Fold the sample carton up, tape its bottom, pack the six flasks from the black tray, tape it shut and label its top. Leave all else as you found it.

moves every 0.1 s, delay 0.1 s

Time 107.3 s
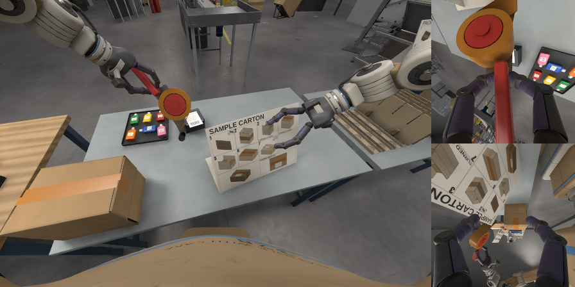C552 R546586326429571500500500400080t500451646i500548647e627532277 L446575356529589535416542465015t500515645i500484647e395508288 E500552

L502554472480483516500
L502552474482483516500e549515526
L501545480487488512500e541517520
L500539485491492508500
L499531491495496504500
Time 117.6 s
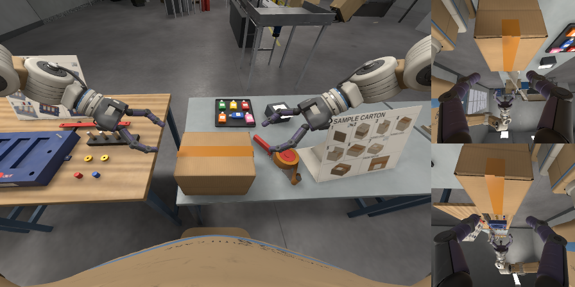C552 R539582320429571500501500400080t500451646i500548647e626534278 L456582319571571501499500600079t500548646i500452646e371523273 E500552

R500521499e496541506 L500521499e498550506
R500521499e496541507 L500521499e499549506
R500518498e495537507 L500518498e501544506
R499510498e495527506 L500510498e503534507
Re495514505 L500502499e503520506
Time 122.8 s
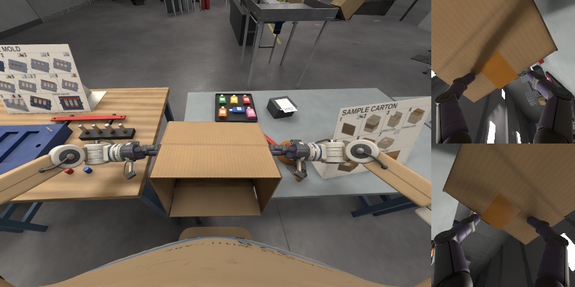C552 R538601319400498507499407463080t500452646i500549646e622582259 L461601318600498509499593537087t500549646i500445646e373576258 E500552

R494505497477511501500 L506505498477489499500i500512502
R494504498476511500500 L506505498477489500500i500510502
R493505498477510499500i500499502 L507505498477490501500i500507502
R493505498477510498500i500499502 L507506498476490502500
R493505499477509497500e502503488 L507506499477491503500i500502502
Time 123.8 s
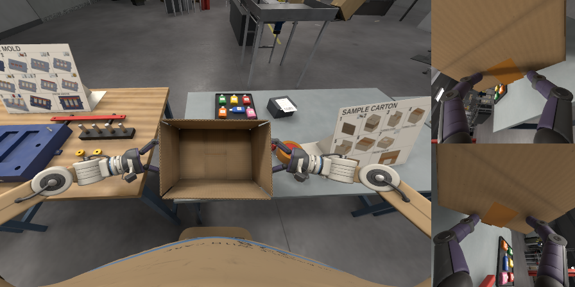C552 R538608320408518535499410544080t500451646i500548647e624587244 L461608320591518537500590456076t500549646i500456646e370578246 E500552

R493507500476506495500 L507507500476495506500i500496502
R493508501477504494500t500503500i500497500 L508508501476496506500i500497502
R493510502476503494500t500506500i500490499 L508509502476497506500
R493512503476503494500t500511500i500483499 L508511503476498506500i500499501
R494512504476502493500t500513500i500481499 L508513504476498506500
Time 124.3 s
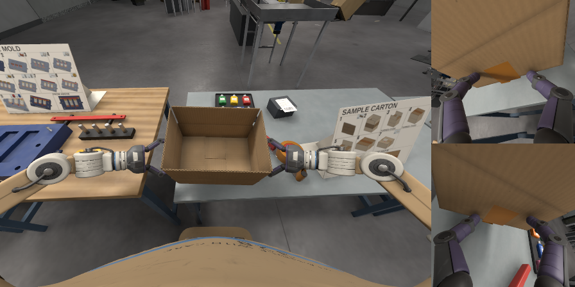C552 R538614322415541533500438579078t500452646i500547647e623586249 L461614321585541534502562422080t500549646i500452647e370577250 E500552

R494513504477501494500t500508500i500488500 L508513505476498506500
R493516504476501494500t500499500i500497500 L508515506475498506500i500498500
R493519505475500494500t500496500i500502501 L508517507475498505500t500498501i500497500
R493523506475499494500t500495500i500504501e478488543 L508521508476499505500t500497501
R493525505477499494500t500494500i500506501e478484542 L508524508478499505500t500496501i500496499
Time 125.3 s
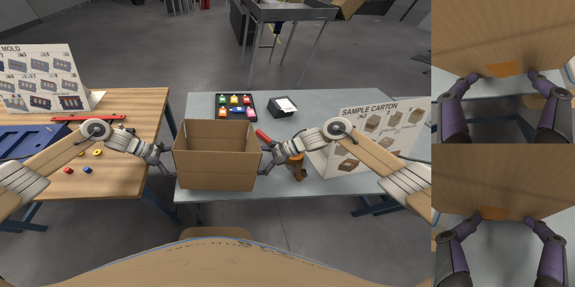C552 R538635327426567500500500600070t500455646i500542646e610579278 L462636325574567500500500400084t500550646i500449646e388577277 E500552

Li500501501
R494500497 L506498500t500495500i500502501
R494502495504499500500i500504501 L506501498504499499500i500503500
R494505493508499500500 L506505496508499499500t500494500
R494507493510499501500 L506506495510499498500i500504500
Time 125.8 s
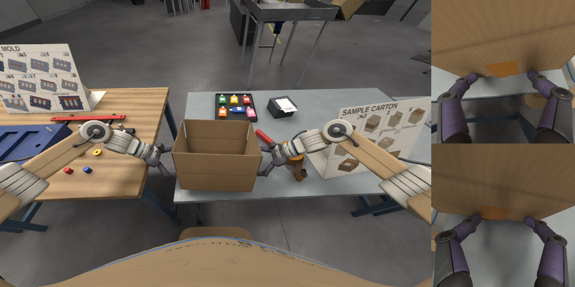C552 R538636326427568503500496600072t500455646i500544646e611579276 L462637325574568503500504400084t500550646i500449646e387578276 E500552

R494507493509499501500 L506505495509499498500i500505501
R494506494508499500500 L506505496509499498500
R493505494508499500500 L506504497508499498500i500506501
R493503495 L506502497505499499500i500506501
Li500507501
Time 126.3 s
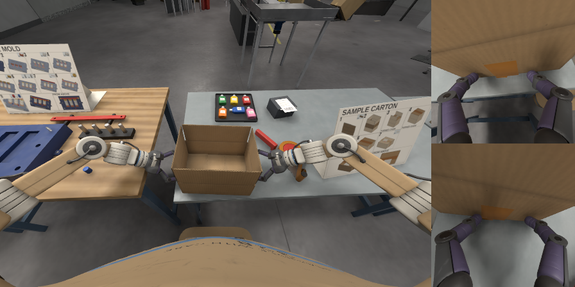C552 R538640324427567514500480598073t500455646i500545646e615583268 L462641323574566514500520402083t500549646i500449646e383582268 E500552

hold
R494499498500499501500 L506497499500500498500t500494501
Li500507500
Li500508500
R494499499 Lt500493500
R495498503500498501500 L507496502500499499500
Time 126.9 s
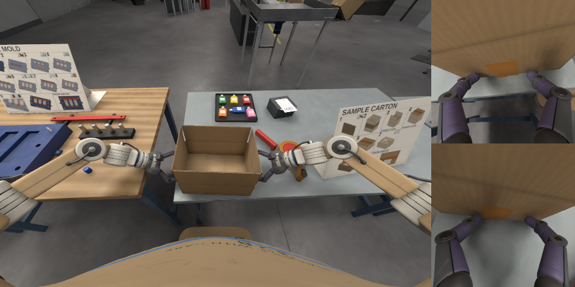C552 R538640324427567514500479598073t500455646i500545646e615583268 L462641323574566514500521402081t500549646i500452646e383582267 E500552

R496497508500497501500 L509496504500498499500
R497497510500496501500 L509496504500497498500
R496498508500496501500 L509497503501497498500i500505501
R496498507500497501500 L509498503501498499500
R497498506500497501500 L508498503500498499500i500504501
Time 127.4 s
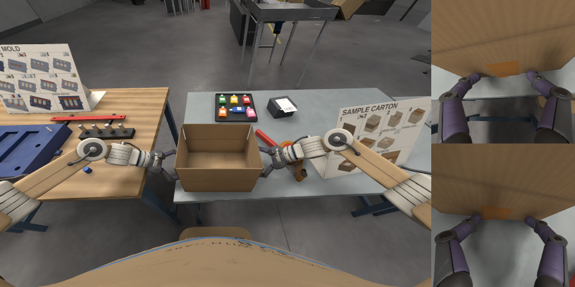C552 R539640329426567511496479598074t500455646i500545646e613582272 L463641325573566517504521402078t500548646i500453647e384583267 E500552

R501494503 L503497502t500495500
R506488500498499501500 L497494500t500496500
R510475500496499500500 L492484499499500499500t500499500i500502500
R512462500494499500500t500499500i500501500 L490474499496500500500t500504500i500497500
R512454499492500500500t500499500i500501500e510470514 L490469499494500500500t500505500i500496499
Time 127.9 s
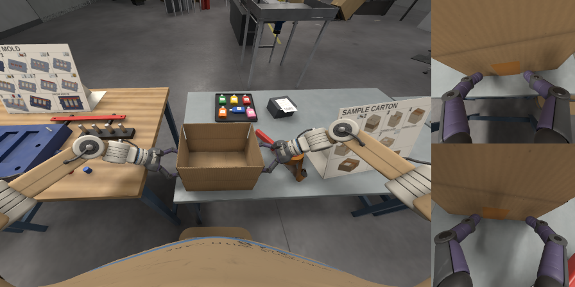C552 R543633331426567507494483598078t500453646i500547646e613578276 L461636326574565517506519402070t500544646i500457647e383582267 E500552

R511451499492499500500t500507500i500494500e512461516 L490466500494500500500
R512451498495494498500t500504500i500494500e509456517 L492462500494501500500i500497500e494479512
R514456497500489497500t500514499i500479498e505455516 L491460500494501500500
R515473495510480494500t500504500i500495500e502457515 L491458499495502501500i500499500
R514492493518472493500t500504500i500498500e499462512 L490460499498505502500e496470515
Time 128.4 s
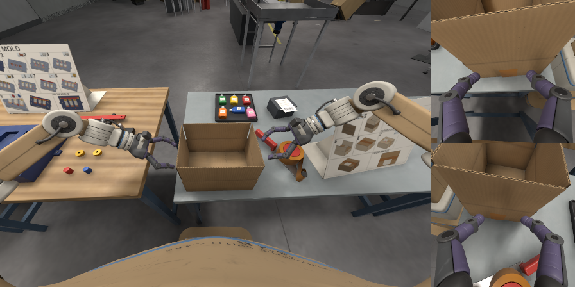C552 R550609329430571494477486596053t500463646i500533646e619554283 L456615326573567509505508400080t500548646i500452647e378569273 E500552

R514502493522469492500e496470510 L489470500506512505500e494465515
R513503495522468492500e494477509 L488481501514518508500e496467512
R511503496521467493500e492478510 L488490500518520509500e498475509
R511501498520467493500 L488494499519521510500
R511498499520466493500 L487495498520522510500e498482503
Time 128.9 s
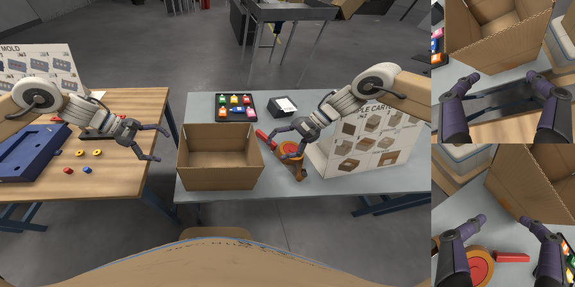C552 R557611327444582487430462560056t500463646i500536646e618543286 L450606327566575505477527406080t500548646i500452647e375556277 E500552

R509496501519466493500e487479510 L486496498519522510500e497482501
R508493502518465493500e485475510 L485495498519522510500
R507491503516465493500e485476511 L485495497517522510500
R507490505516464493500 L484494496517523511500e498483501
R508490505515464493500 L484494495517523511500e496483498
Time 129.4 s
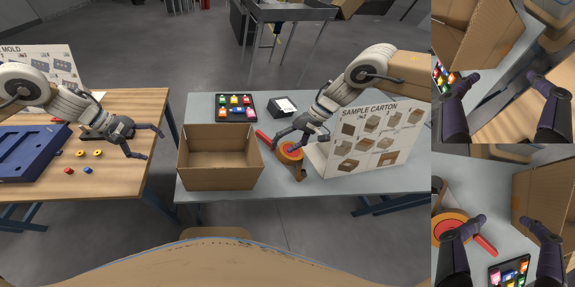C552 R563609330466593487408464484056t500463646i500536646e611529291 L441605326553585508433547443080t500548646i500452647e373546276 E500552

R509488504513464492500e482474506 L483494494516523510500e495482496
R510487504513463492500e481471505 L482494494516524511500e495485496
R511488503512462492500 L483494494515524511500e497485495
R513489502510462491500 L483495493514524511500e496486495
R515490500509463490500 L484495494514524511500e497489494
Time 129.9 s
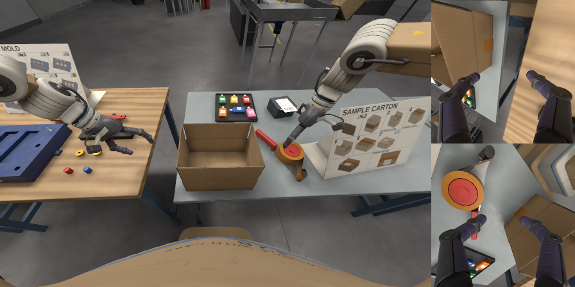C552 R569603332485598492434484427056t500463646i500536646e606518292 L432602323541590512411543487080t500548646i500452647e370538273 E500552

R518490498508463490500 L484496494513525512500e497488496
R521492495507462490500 L484497494513525512500e498490495
R523493493505462489500e502491494 L485497495512525512500e498493495
R526495491504463488500e504494493 L486499495511525513500e499492496
R529496489503463487500 L486500495511525513500e499492496
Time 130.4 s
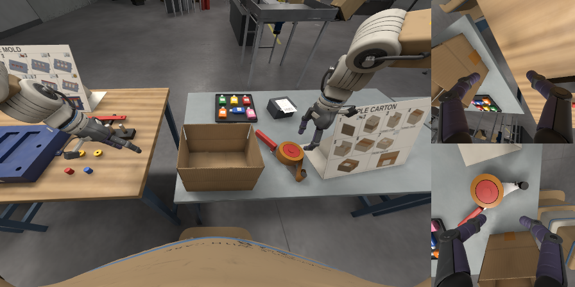C552 R580600331506600501497502400056t500463646i500536646e605510290 L423601321528594518410520538080t500548646i500452647e368533269 E500552

R530495488502463486500 L487499495511526512500
R529497486501465486500 L488500495509524512500
R519498491501478491500 L493500497506515508500
hold
L500499499
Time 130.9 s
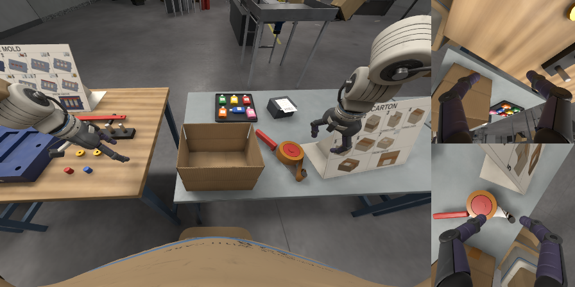C552 R593598327523597513549500413056t500463646i500536646e610506284 L417602320519595524429496570080t500548646i500452647e366531266 E500552

hold
R500499498 L500498499500500500500
B500498505
B500495514
B499491524
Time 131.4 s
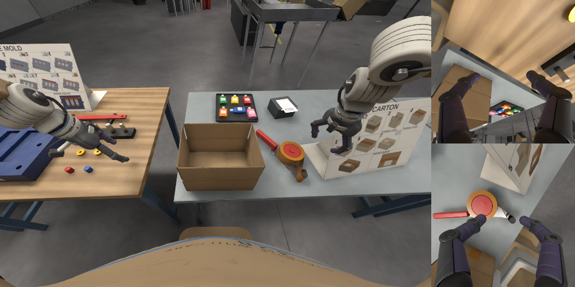C552 R593598326523597513549500413056t500463646i500536646e610506283 L417602320519595524429497570080t500548646i500452647e366531267 E500552

B499487533
B499483541
B499479551
B499477558
L501499499 B499474564
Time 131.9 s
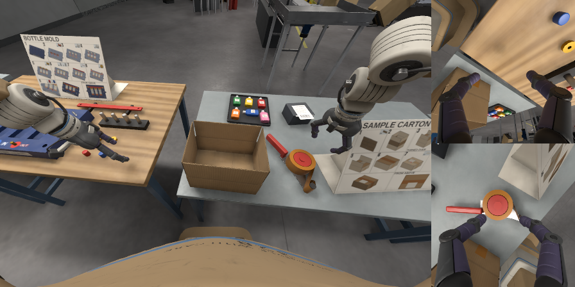C552 R593598327523597513548500413056t500463646i500536646e610506281 L417602320519595524429497570080t500548646i500452647e366531269 E500552

B499471570
B500469576
B500469577
B499468580
B499467581
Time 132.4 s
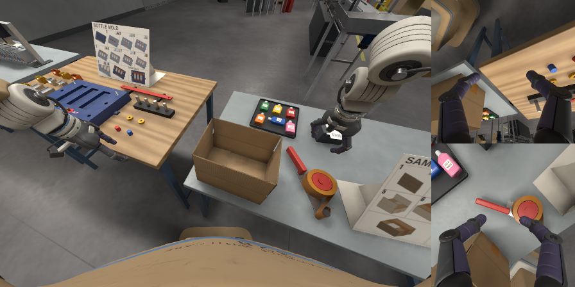C552 R593599327523597513548500413056t500463646i500536646e610506281 L416602320519595524429497570080t500548646i500452647e365531270 E500552

B500466583
B500467581
B499469577
B499471571
B500472569
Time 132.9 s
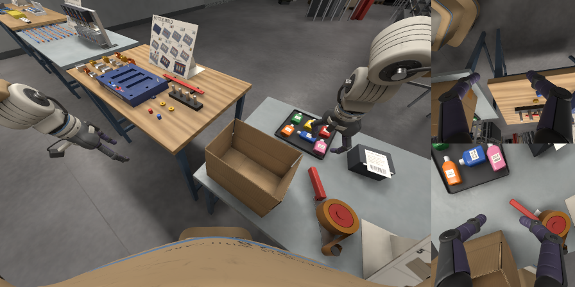C552 R593599327523597513548500413056t500463646i500536646e610506281 L416602320519595524429497570080t500548646i500452647e365531270 E500552

B500475561
B499478554
B499482546
B499484539
B499488529
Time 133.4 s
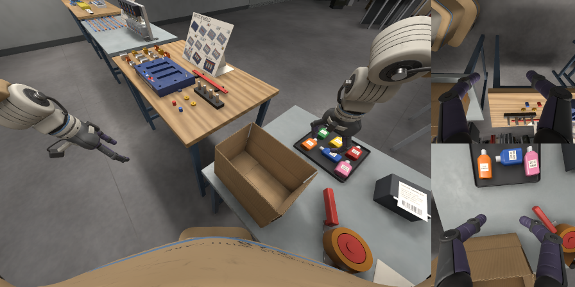C552 R593599327523597513548500413056t500463646i500536646e610506282 L416602320519595524429497570080t500548646i500452647e365531268 E500552

B499493519
B500496510
hold
hold
hold
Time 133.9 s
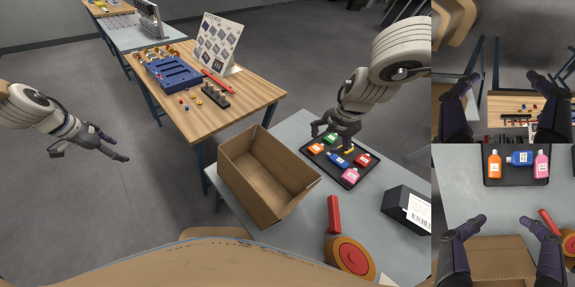C552 R593599327523597513548500413056t500463646i500536646e610506284 L416602320519595524429497570080t500548646i500452647e366531266 E500552

hold
R507508518500500502500
R514518538501499503500
R523523542501500503500e498531517
R529524536e501536515
R536526528e502534511
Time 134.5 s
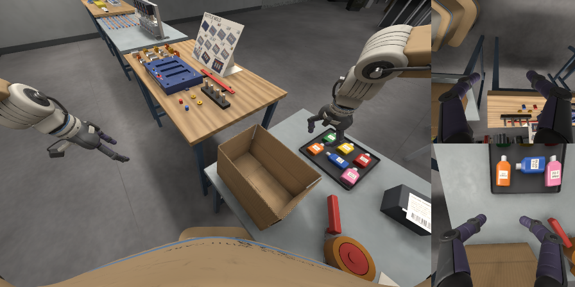C552 R598605339519597513549502413056t500463646i500536646e609513288 L417602320519595524429497570080t500548646i500452647e366531266 E500552

R540526521502501499500e501531509
R545527514501501497500e501532507
R544524508500501496500e499528506
R528515503
R509504500
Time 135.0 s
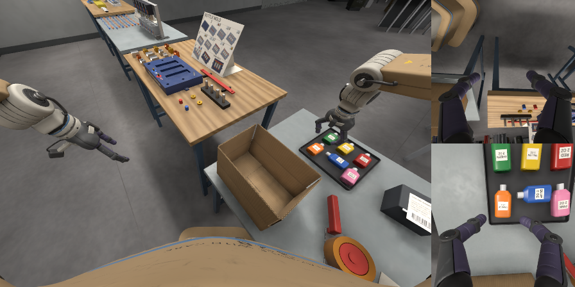C552 R619619350522597511547500412056t500463646i500536646e609530293 L416602320519595524429497570080t500548646i500452647e366531266 E500552

hold
hold
R498517500t500501500i500499500e495517505
R498535501501499499500i500500501e493528507
R498540500
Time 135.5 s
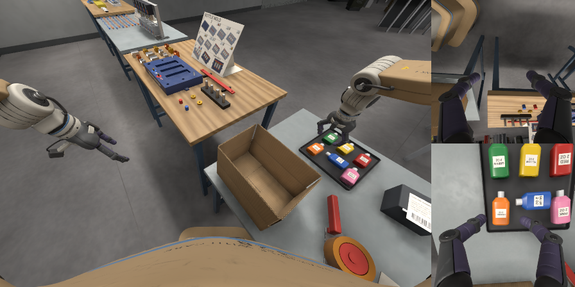C552 R621624351523597512547500412056t500463646i500536646e609534293 L416602320519595524429497570080t500548646i500452647e366531266 E500552

R498534499501499500500
R499527499501499500500
R500520499
R500512499
R499505499t500505500i500494499
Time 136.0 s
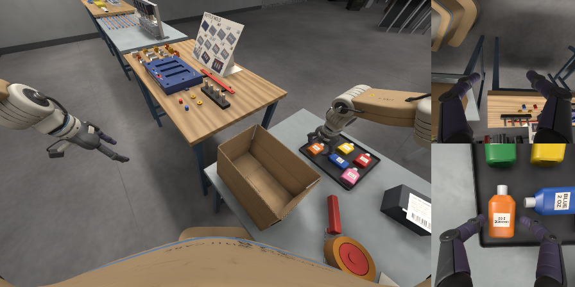C552 R621642351523596513548500412055t500464646i500536647e605546295 L416602320519595524429497570080t500548646i500452647e366531266 E500552

R500501498
Rt500505500i500495500
Rt500505500i500495500
Rt500505500i500495500
Rt500502500i500497500
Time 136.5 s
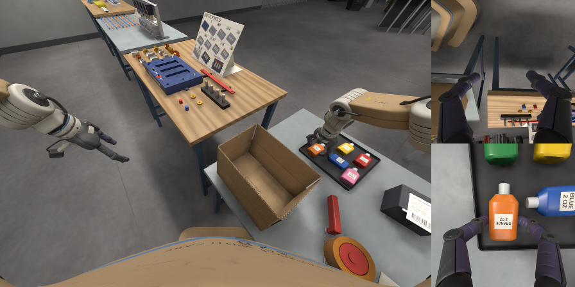C552 R621643351523596513548500413043t500471646i500530647e605547295 L416602320519595524429497570080t500548646i500452647e366531266 E500552

Rt500506498i500489497
Rt500511497i500482495
Rt500513496i500480494
Rt500514496i500480494
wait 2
R499496498
R499480498
